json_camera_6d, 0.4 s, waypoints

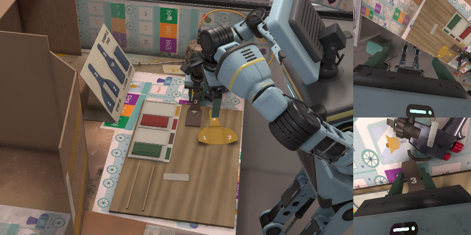R 90 -88 2343, -2 70 71, 99 11 -7, 43. L 100 -50 1481, -3 76 65, -16 -65 75, 110. Base. Camera 2251, 3 -76 -65
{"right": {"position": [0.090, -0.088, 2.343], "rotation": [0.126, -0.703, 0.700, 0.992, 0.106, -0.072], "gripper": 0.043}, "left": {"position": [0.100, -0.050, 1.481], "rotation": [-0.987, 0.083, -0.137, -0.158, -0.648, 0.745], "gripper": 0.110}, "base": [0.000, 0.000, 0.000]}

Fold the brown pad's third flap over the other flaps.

{"right": {"position": [0.091, -0.097, 2.325], "rotation": [0.123, -0.885, 0.449, 0.992, 0.102, -0.072], "gripper": 0.038}, "left": {"position": [0.100, -0.050, 1.481], "rotation": [-0.987, 0.083, -0.137, -0.158, -0.648, 0.745], "gripper": 0.110}, "base": [0.000, 0.000, 0.000]}
